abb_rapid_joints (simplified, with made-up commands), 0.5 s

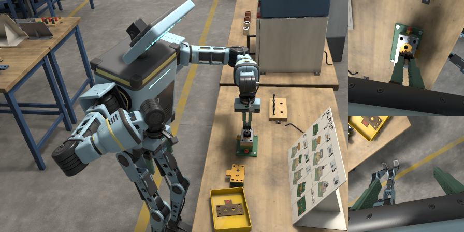R joints 119 74 -83 121 -73 108 -130, 340 -360 321, 0 0 -100, 0 -100 0, 110. L joints 91 34 -79 101 83 -96 -6, 460 149 159, 0 0 -100, -94 -33 0, 11. Torso joints 503. Base. Camera 956 -1090 1196, -48 65 -59, 85 52 -11
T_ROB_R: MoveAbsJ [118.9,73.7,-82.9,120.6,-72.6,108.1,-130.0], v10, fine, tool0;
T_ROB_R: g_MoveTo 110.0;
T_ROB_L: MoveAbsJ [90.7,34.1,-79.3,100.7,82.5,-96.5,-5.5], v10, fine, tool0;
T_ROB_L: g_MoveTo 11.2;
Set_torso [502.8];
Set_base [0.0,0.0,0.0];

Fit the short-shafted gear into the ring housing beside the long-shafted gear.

T_ROB_L: MoveAbsJ [89.0,34.1,-80.0,100.4,80.8,-94.8,-5.9], v40, fine, tool0;
T_ROB_L: g_MoveTo 0.2;
